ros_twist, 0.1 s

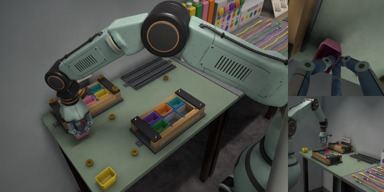R 498 374 842, 0 0 -100, -100 6 0, 0, tips 0 -10 147, 5 4 146, -6 4 146. Base. Camera -93 534 1496, 59 -46 -67, -65 -76 -5

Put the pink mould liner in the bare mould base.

twist: {linear: {x: -0.048, y: -0.057, z: 0.169}, angular: {x: 0.00, y: 0.00, z: 0.00}}
gripper: {position: 0.000}
thumb: {thumb_x: 0.000, thumb_y: 0.000, thumb_z: 0.000}
index: {index_x: 0.000, index_y: 0.000, index_z: 0.000}
middle: {middle_x: 0.000, middle_y: 0.000, middle_z: 0.000}
cmd_vel: {linear: {x: 0.000, y: 0.000}, angular: {z: 0.00}}
